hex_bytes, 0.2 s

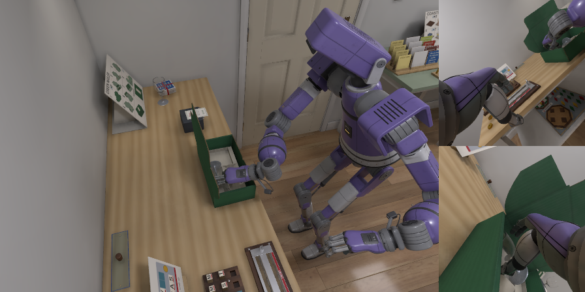R 1 942 714, -45 80 40, -89 -37 -27, 77, tips 13 1 124, 24 93 125, 6 93 125, -10 42 57. L 359 876 387, -42 91 1, 91 42 -3, 65, tips 15 -7 124, 21 -87 125, 4 -87 126, -13 -88 122. Base. Camera 1820, -2 71 70, 100 2 0

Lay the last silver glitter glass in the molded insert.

78382E6DB80080080033980C8018008008008008008008008017F6831800800800800800800537800800800800800800800800800800800800800800800
